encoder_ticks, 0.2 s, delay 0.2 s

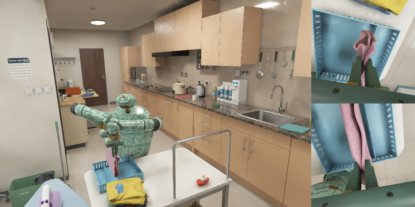R joints 145 24 -108 112 -87 92 19, 441 -69 207, 7 -1 -100, 54 -84 5, 9. L joints 121 9 -89 66 148 -119 -48, 580 19 210, -4 -8 -100, 54 -84 5, 8. Torso joints 199. Base. Camera 1735 454 824, -97 -13 -22, -12 99 -3
3703,2317,816,3325,1055,3096,2266,9,3428,2147,1034,2794,3734,688,1504,8,199,0,0,2048

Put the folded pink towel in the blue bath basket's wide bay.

3657,2333,785,3358,1010,3045,2307,4,3374,2132,1038,2787,3665,728,1478,5,199,0,0,2048
